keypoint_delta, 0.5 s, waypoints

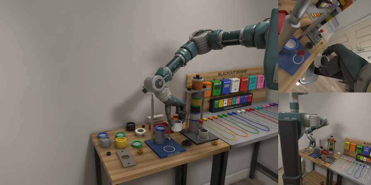R 170 418 906, 15 96 -22, 82 0 57, 41, tips 15 18 124, 23 73 125, 6 74 125, -10 43 56, -22 41 51. Base. Camera 595, 0 29 96, 100 1 0

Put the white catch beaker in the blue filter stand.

R493583497515501509488502497t501514498i499493499m500492498r500500500l501499501
